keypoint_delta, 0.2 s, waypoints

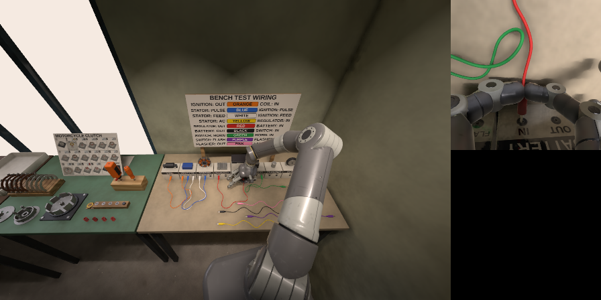R 118 875 631, -14 99 0, -99 -14 -6, 0, tips 0 -13 159, 30 95 176, 0 7 161, -30 96 175. Base. Camera 906, 0 68 73, 100 0 0

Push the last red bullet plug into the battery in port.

R497499505505500503505501502t500516489i500500500m500474480r500500500 B500500500
